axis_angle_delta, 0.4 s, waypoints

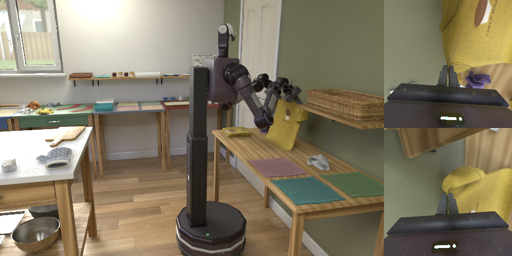R 574 -109 323, 72 1 -70, -70 0 -72, 3. L 573 167 322, 72 1 -70, -70 0 -72, 3. Base. Camera -531 -1784 676, 20 94 -27, 98 -21 0

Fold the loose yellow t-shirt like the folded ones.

right position: 4.2 0.0 5.9; rotation: -0.02 -1.00 0.00 6.9; gripper: 0.0
left position: 4.2 0.1 5.9; rotation: 0.00 -1.00 -0.01 6.4; gripper: 0.0
base: 0.0 0.0 0.0
